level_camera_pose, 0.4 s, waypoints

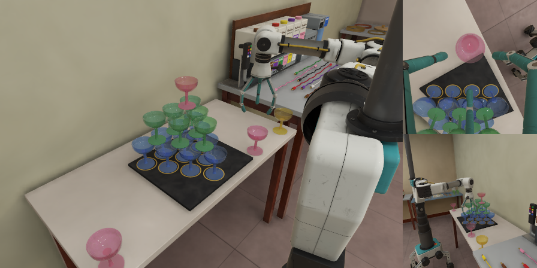R 237 541 1032, 0 100 0, -22 0 -98, 99, tips 0 -56 199, 48 28 199, -48 27 199. Base. Camera 771, 0 55 84, 100 0 0
R559635508500600500478500402099t500500500i500500500m500500500 B500500500

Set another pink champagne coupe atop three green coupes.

R564655509500600500478500402099i501501500m499501500
